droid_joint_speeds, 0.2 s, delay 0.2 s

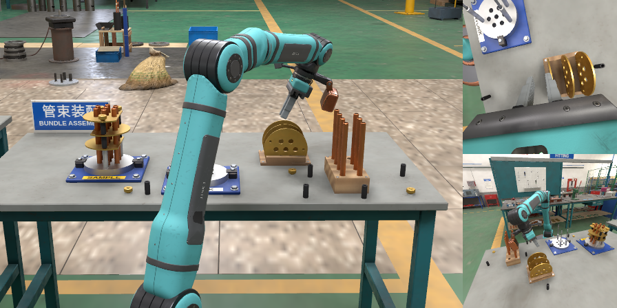R joints 53 16 82 20 97 55, 543 -519 180, 12 40 -91, 95 -31 -1, 23. Base. Camera -1176 277 680, 89 -32 -32, -34 -94 0

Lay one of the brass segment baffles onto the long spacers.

[0.01, 0.03, 0.00, 0.00, -0.02, -0.02, 0.79, 0.000, 0.000, 0.00]
